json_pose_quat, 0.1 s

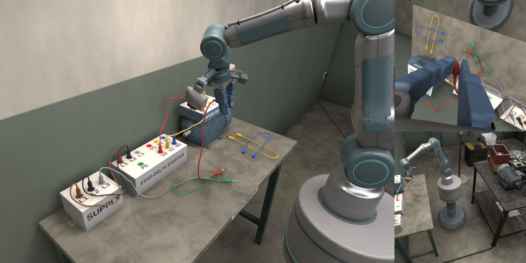R 422 211 329, 8 -32 -95, -33 89 -32, 12. Base. Camera -196 765 731, 70 -50 -52, -56 -83 4
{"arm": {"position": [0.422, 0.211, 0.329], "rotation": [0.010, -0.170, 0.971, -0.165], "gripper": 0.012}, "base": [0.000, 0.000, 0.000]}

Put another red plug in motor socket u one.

{"arm": {"position": [0.425, 0.222, 0.374], "rotation": [0.066, -0.078, 0.989, -0.106], "gripper": 0.000}}
